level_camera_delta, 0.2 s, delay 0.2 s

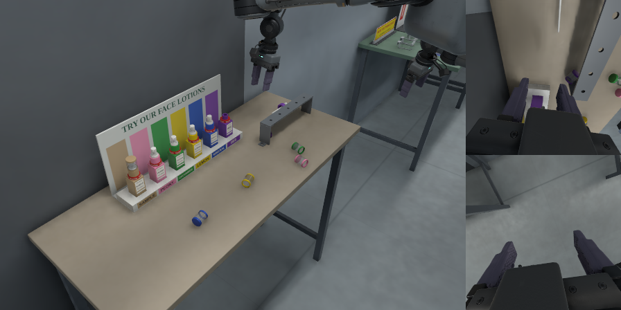R 696 679 1322, -2 98 20, 79 -11 61, 94. L 100 627 1256, -15 98 -10, 68 3 -73, 47. Base. Camera 1611, 0 60 80, 100 0 0

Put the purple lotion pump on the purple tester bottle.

R500500500 L573509572496480502500 B500500500
